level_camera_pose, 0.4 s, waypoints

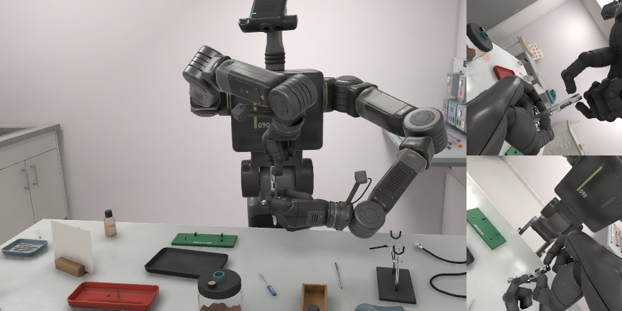R 82 278 932, 1 100 9, -13 -8 99, 8, tips 18 31 106, 18 63 108, 6 44 74, -10 40 66, -21 39 60. L 72 325 939, -70 -21 68, 70 -2 72, 0, tips 18 -36 106, 19 -55 108, 7 -45 62, -11 -43 55, -23 -42 51. Base. Camera 502, -1 24 97, 100 4 0
R520569483501600509487492599008t500500500i500500500m500500500r500500500l500500500 L518581485430479568570498572000t500500500i500500500m500500500r500500500l500500500 B500500500

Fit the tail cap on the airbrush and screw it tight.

R520570483501600509487491599008i501500500 Lt502481489i505521482m500500499l501500499
